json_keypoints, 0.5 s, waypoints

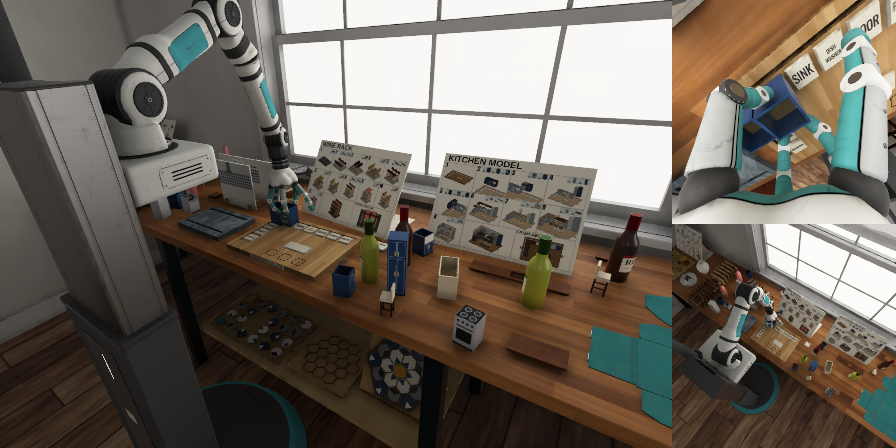R 539 65 85, -8 -13 -99, -100 -1 8, 49, tips 0 -33 147, 91 -29 145, 19 26 146, -19 26 146, -100 -32 140. Base. Camera -320 -803 614, 71 54 -45, 58 -81 -6
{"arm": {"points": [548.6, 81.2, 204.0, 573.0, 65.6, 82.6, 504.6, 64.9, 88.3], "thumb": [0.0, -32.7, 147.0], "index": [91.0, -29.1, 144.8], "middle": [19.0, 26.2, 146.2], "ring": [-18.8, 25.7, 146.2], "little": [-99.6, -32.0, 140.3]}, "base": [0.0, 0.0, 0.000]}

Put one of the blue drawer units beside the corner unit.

{"arm": {"points": [546.9, 81.8, 194.8, 563.7, 66.1, 74.0, 510.4, 65.6, 78.6], "thumb": [0.0, -16.9, 140.6], "index": [90.7, -29.0, 144.9], "middle": [20.9, 14.2, 143.2], "ring": [-21.5, 14.8, 143.2], "little": [-100.4, -32.8, 139.9]}, "base": [0.0, 0.1, 0.000]}
